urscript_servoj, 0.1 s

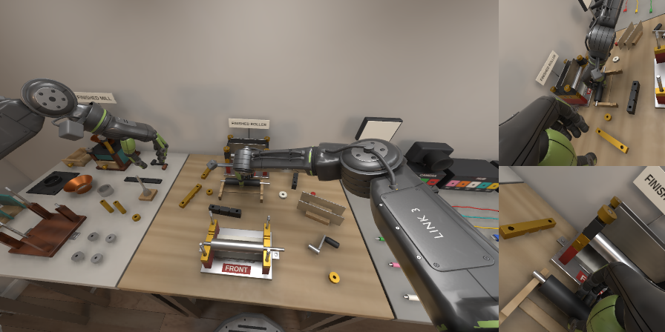R joints 91 -1 -113 69 59 -56 81, 584 77 30, 0 0 -100, 99 11 0, 24, tips 16 26 125, 21 66 126, 4 65 125, -13 63 122, -28 61 110. L joints 87 74 -68 104 106 -74 -19, 453 310 233, 0 0 -100, -64 76 0, 29, tips 15 -25 125, 21 -69 126, 5 -69 125, -12 -70 121, -27 -71 110. Torso joints 435. Base. Camera 107 10 551, 74 6 -67, 8 -100 0
servoj([1.5874, -0.0088, -1.9803, 1.2111, 1.0381, -0.9735, 1.4103]) # right
rq_move(190) # right
set_thumb([0.016, 0.026, 0.125]) # right
set_index([0.021, 0.066, 0.126]) # right
set_middle([0.004, 0.065, 0.125]) # right
set_ring([-0.013, 0.063, 0.122]) # right
set_little([-0.028, 0.061, 0.110]) # right
servoj([1.5107, 1.2947, -1.1787, 1.8156, 1.8479, -1.2880, -0.3373]) # left
rq_move(177) # left
set_thumb([0.015, -0.025, 0.125]) # left
set_index([0.021, -0.069, 0.126]) # left
set_middle([0.005, -0.069, 0.125]) # left
set_ring([-0.012, -0.070, 0.121]) # left
set_little([-0.027, -0.071, 0.110]) # left
set_torso([0.435])
set_base([0.000, 0.000, 0.0000])

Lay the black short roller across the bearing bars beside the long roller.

servoj([1.6030, -0.0081, -1.9831, 1.2172, 1.0539, -0.9749, 1.4085]) # right
rq_move(232) # right
set_thumb([0.017, 0.054, 0.115]) # right
set_index([0.020, 0.048, 0.120]) # right
set_middle([0.005, 0.060, 0.123]) # right
set_ring([-0.012, 0.057, 0.120]) # right
servoj([1.5075, 1.2949, -1.1747, 1.8161, 1.8473, -1.2889, -0.3370]) # left
set_thumb([0.015, -0.024, 0.125]) # left
set_index([0.021, -0.070, 0.126]) # left
set_little([-0.027, -0.072, 0.110]) # left
set_base([0.000, 0.000, 0.0001])
